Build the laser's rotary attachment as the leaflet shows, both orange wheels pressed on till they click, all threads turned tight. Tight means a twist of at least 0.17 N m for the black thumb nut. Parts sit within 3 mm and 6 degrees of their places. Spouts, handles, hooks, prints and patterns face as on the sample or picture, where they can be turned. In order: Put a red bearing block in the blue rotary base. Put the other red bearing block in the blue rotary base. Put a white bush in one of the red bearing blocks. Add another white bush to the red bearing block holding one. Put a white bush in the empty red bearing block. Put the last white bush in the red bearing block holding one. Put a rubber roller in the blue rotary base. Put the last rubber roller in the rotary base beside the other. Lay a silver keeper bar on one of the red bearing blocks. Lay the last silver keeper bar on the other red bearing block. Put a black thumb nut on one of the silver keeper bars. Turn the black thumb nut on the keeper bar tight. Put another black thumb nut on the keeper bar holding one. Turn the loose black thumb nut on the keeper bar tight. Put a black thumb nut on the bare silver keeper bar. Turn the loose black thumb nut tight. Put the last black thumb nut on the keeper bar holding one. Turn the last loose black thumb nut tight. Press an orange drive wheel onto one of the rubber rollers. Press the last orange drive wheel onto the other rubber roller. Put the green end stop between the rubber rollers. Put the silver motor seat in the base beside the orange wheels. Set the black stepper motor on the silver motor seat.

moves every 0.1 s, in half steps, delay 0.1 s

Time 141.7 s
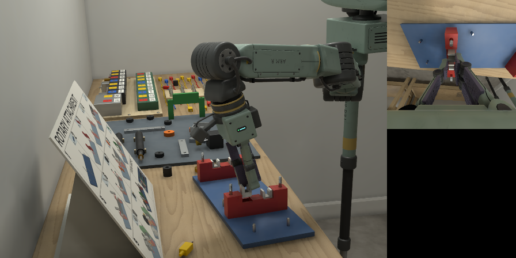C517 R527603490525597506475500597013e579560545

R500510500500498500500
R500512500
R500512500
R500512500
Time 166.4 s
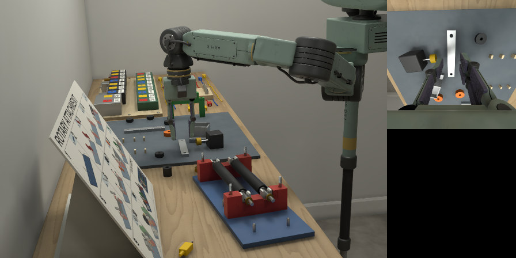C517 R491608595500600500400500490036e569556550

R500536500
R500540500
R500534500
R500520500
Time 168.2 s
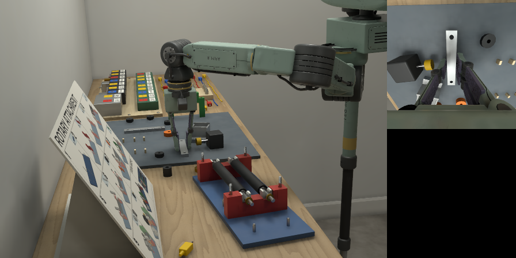C517 R491615595500600500400500490019e569559549

R506430485500512500500
R515432470500522500500
R522448455500532500500
R524468449501536498500
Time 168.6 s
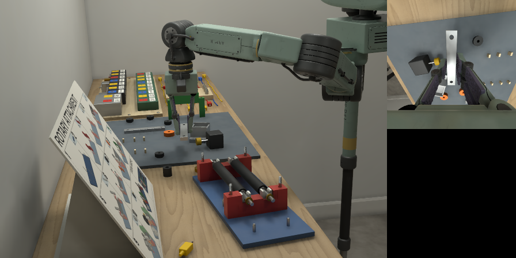C517 R494602589499600500400499505019e574554549

R523482447501540498500
R524486445498540499500e532518481
R526488446498540499500
R526488446498540499500
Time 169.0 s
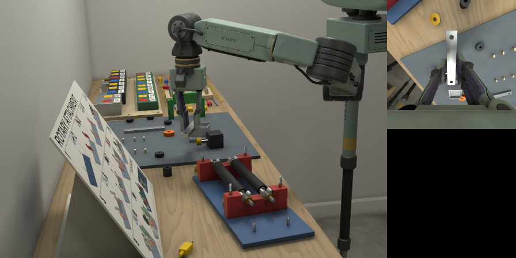C517 R499598578500600500405500533019e581558545

R524488445500540500500
R524488445500538500500
R526488446500538500500e538492493
R526490446498540499500e538482497
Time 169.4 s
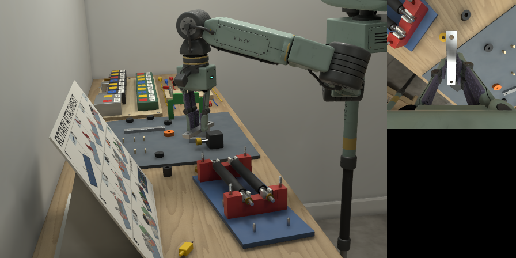C517 R504596567500600500418500558019e588559542

R525488448498540499500e535492495
R524488445500540500500
R524488445500540500500e528500495
R526490446500540500500e535484500
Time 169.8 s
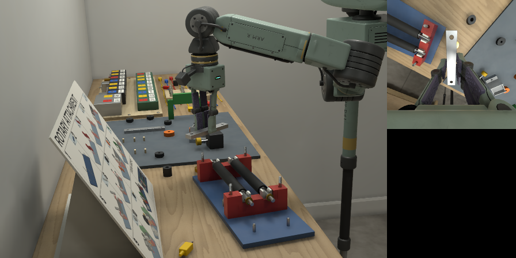C517 R509594555500600500438500579019e595558541

R525490448498540499500e532486501
R526492446498540499500
R522500449500538500500
R520508454500532500500e523504497
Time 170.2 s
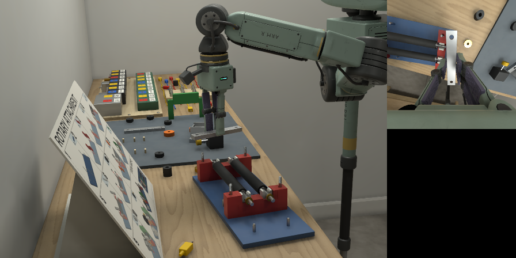C517 R514592544500600500463500593019e601558541

R515522470500522500500e523492501
R509528484500514500500e515496500
R502522494e507502499
Re503502499
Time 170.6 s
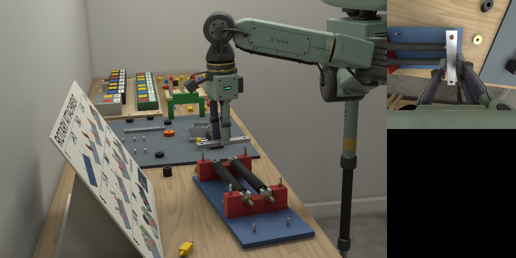C517 R517597540500600500474500597019e604558541

hold
hold
R501500498
R501504498
R501506498
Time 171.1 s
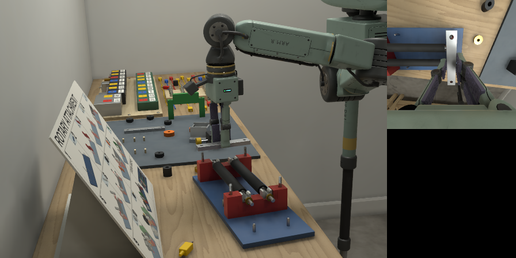C517 R517597539500600500474500597019e604558540

R500508500
R500510500
R500510500
R500510500
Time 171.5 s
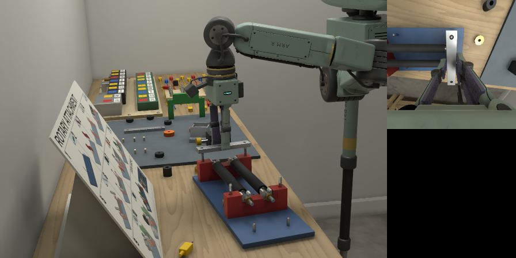C517 R517599539500600500474500597019e605559540

R500510500
R500510500
R500510500
R500510500
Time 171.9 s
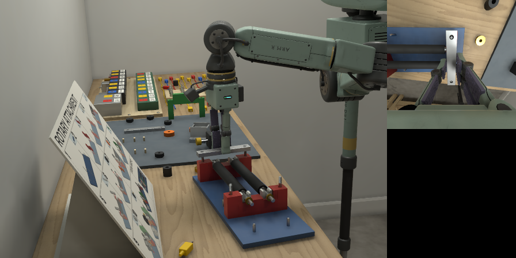C517 R517601539500600500474500597019e605560540

R500510500
R500510500
R500512500
R500500500
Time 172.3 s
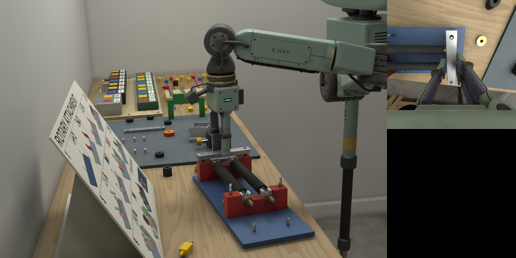C517 R517602539500600500474500597019e605560540

hold
hold
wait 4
R502500501
hold
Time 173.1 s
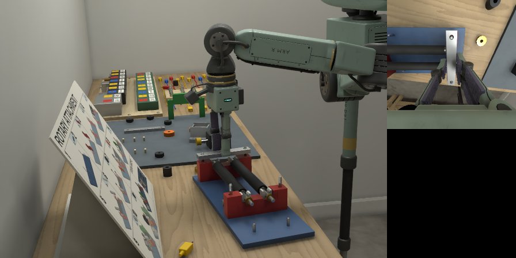C517 R517602539500600500474500597019e605560540

R502502501
hold
R500504500
R500506500
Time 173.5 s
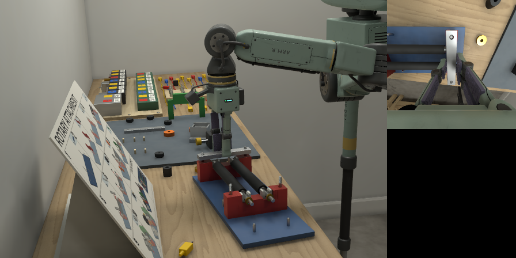C517 R517603540500600500474500597019e605560540

R500508500
R500508500
hold
hold
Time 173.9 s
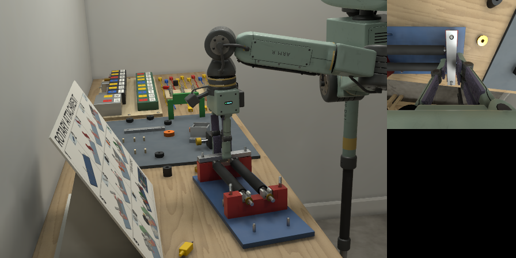C517 R517604540500600500474500597019e606561539

hold
R498502499500500500512
hold
R500500500
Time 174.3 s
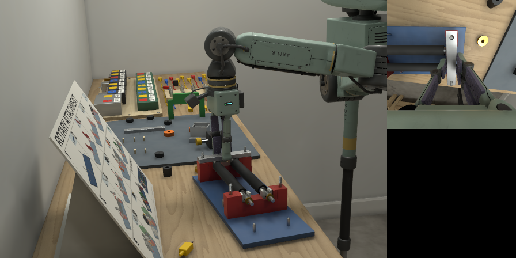C517 R517605540500600500474500597027e605561539

hold
hold
hold
R498490504
R493468510
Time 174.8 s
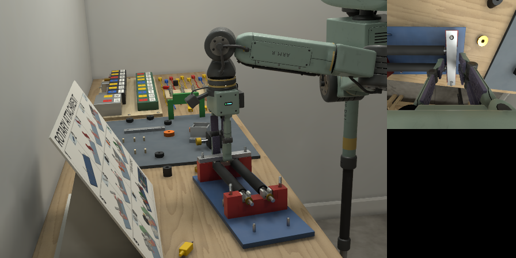C517 R517604540500600500474500597031e605561540

R482460531500502500500
R466468564
R453484589500504500504
R446494599500504500500
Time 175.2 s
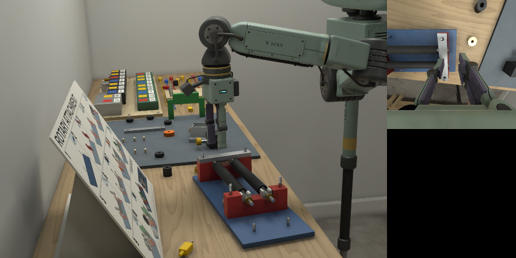C517 R512598549500600500475500597031e598556542

R446502599500504500500
R447506597500504500500
R447508597500504500500
R446506599
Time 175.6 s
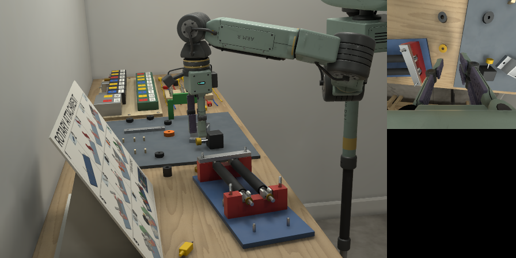C517 R501598569500600500478500598035e584554546

R447506597502504501500
R446506599502504501500
R446506599502504501500
R447506597499504502500
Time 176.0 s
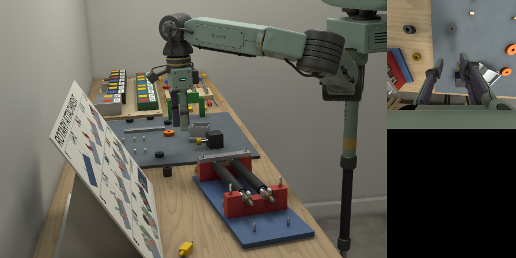C517 R489599590501600500481500598035e567552553

R448506595499504502500
R446506599499504502500
R447508597502504501500
R447508597502504501500
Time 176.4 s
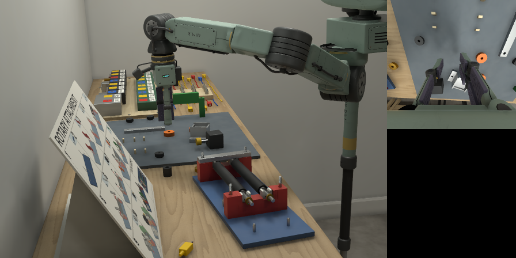C517 R478601611500600499483501599035e552552565

R446508599
R448510595499504502500
R452514590
R459518574501504503500
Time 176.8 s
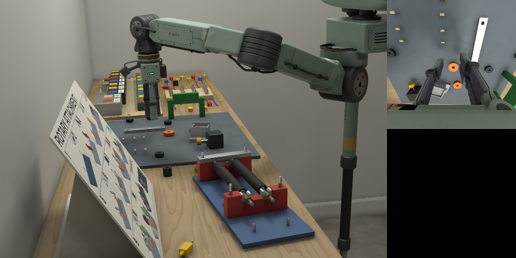C517 R467603631501600499486501599035e538553580

R467522556
R476528540
R486524527
hold
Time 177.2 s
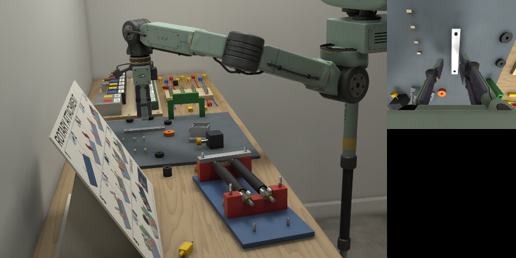C517 R461608642500600500487500599035e532556588

R497502501
R499500497
hold
hold
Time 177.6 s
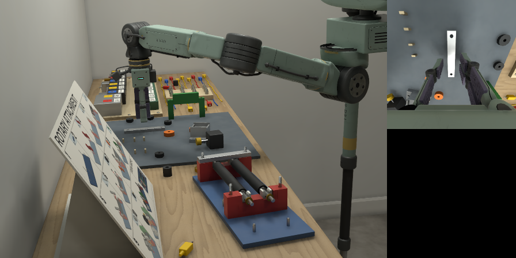C517 R460608643500600500487500599035e532557588

R500518500
R502536501
R503542499
R500534500
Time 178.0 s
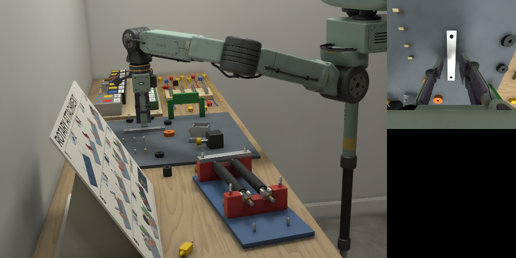C517 R461614643500600500487500599035e531559587

R500520500
hold
hold
R500498500500502500476
hold
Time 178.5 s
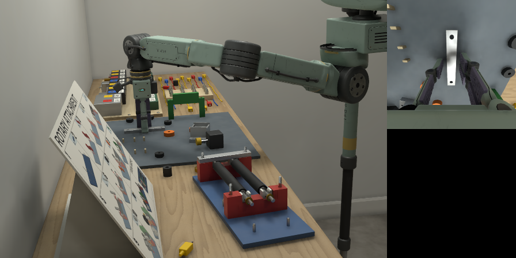C517 R461617643500600500487500599035e531560586

hold
hold
hold
hold
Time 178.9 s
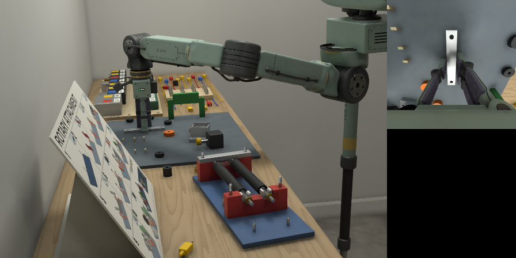C517 R461617643500600500488500599020e531560586

hold
hold
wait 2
R501476498
R504450491
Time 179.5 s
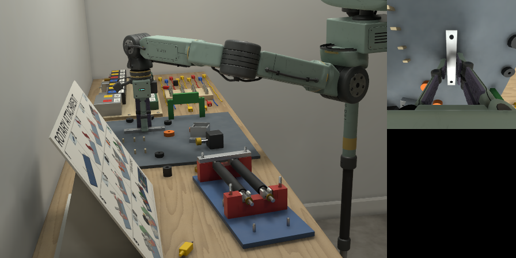C517 R461617643500600500488500599019e531560586

R516434463500498500500
R530436437
R538450412501496498500
R544466404
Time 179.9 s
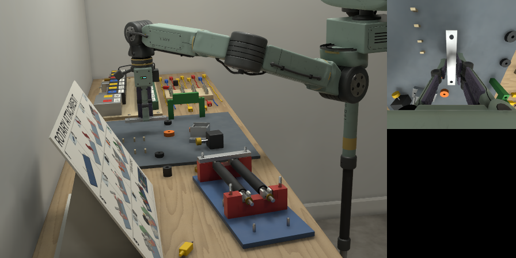C517 R465604634499600500487500599019e539553579

R547482396499498497500e560496426
R546488398498498499500
R546490398500496500500
R547492396
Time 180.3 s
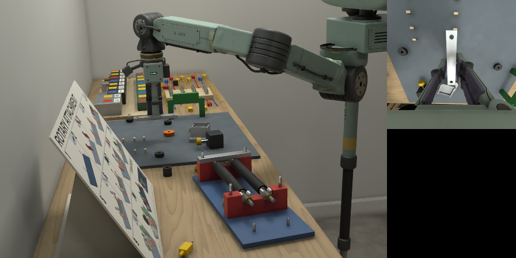C517 R474600613499600500485500599019e552552564

R547492396499498497500
R546492398499498497500
R546492398
R546492398500496500500
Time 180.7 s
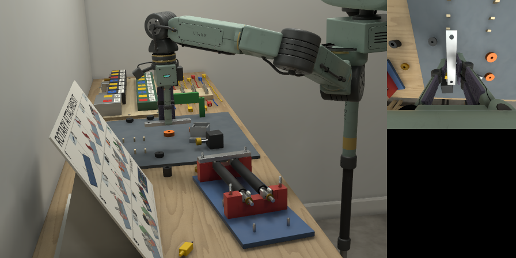C517 R484598591500600500483500599019e567552553

R546492398
R546492398
R546492398499498497500
R545492397498496499500
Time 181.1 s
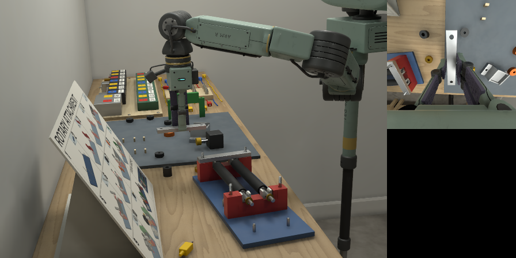C517 R494596570499600500482499598019e582554546

R544492399498496499500
R546492398
R546492398500498500500
R547492396500496500500
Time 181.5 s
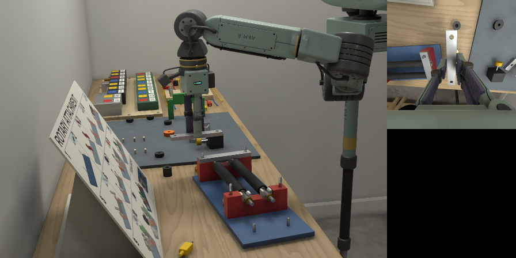C517 R504595548500600500480500598019e593555543

R546492398
R546492398498496499500
R546492400
R546492400498498499500
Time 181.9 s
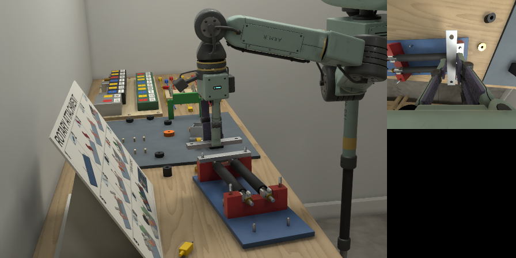C517 R513593527500600501477499597019e600556541

R547492396498498499500
R546494400498496499500
R543498405
R537502420
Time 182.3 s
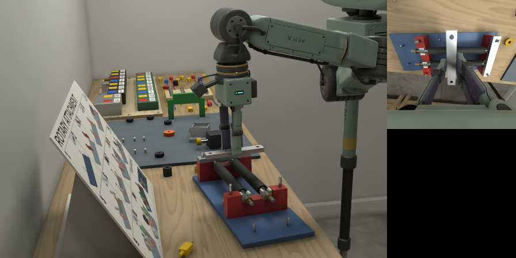C517 R523592506500600501475499597019e602557541

R530508435498498499500
R521512450
R512522468
R506528481
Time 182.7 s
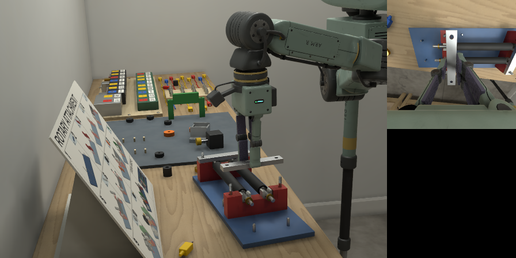C517 R529594493500600500474500597019e602559540

R504522491
hold
hold
hold
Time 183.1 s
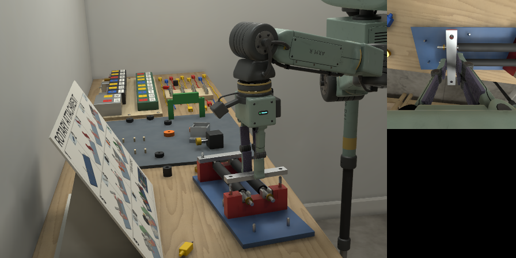C517 R530597491500600500474500597019e602560540

R499500502
R499502502
R498506499
R498510499
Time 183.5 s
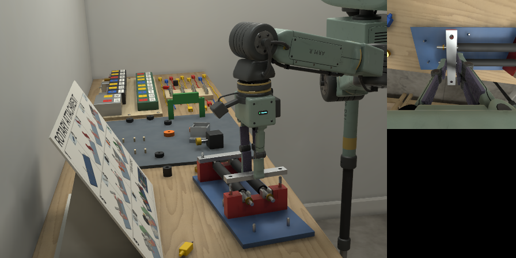C517 R530598491500600500474500597019e602560540

R500510500
R500510500
R500510500
R500510500
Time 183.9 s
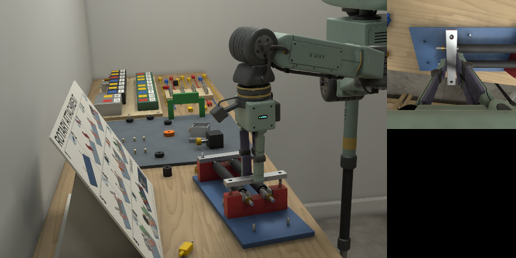C517 R530600491500600500474500597019e603561539

R500510500
R500510500
R500510500
R500510500
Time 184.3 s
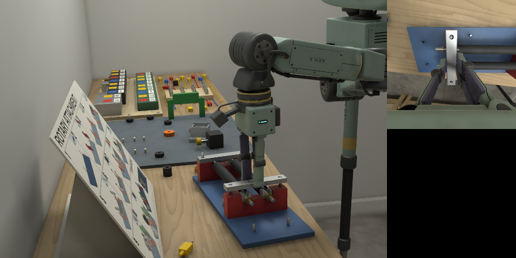C517 R530602491500600500474500597019e603562539

R500510500
R500510500
R500508500
hold
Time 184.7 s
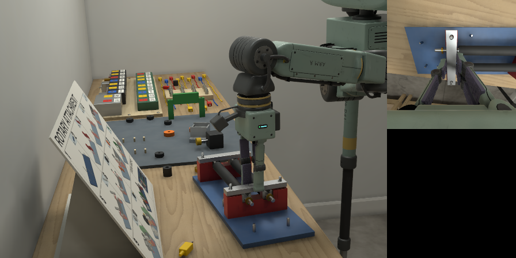C517 R530604491500600500474500597019e604563539

hold
R500500500500500500512
hold
hold
